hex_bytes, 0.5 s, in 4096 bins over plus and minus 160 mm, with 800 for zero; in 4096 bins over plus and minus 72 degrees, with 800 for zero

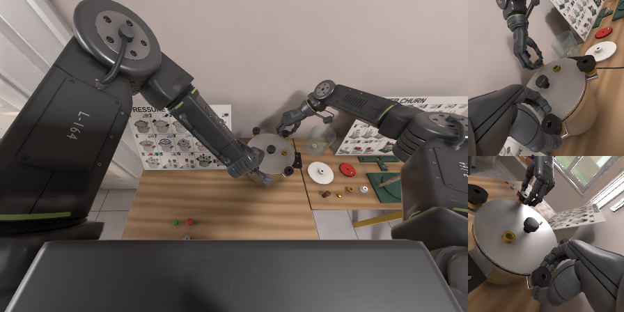R 223 514 436, 1 100 0, -100 1 -10, 30, tips 13 20 104, 20 62 105, 6 62 105, -8 34 55, -18 33 49. L 78 512 274, 2 100 1, -50 1 -87, 37, tips 12 -13 105, 19 -64 106, 5 -63 105, -8 -34 55, -18 -33 50. Base. Head 0 58. Camera 679, 0 85 53, 100 0 0

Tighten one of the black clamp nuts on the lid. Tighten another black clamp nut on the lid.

8027F7801801806BF6DAB8048597E67FA7CB7F87FA7D37F58017FC7F28017FC8077FD8037FE7F47FFBF7DC881171B7CE80087B7E380087D7E08018027D68077FC7E4800800800800800
